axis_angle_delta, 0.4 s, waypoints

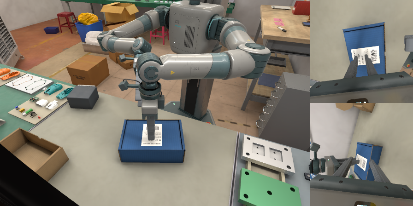R 675 201 156, 61 58 -55, -40 -38 -84, 70. L 732 327 106, 5 5 -100, -72 -69 -7, 27. Base. Camera 1021 643 595, -54 -56 -63, -71 71 -1

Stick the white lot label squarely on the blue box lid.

right position: 5.8 -5.5 2.3; rotation: -0.69 0.72 0.01 9.9
left position: -2.5 -2.2 -1.5; rotation: 0.32 -0.92 -0.24 0.1
base: 0.0 0.0 0.0
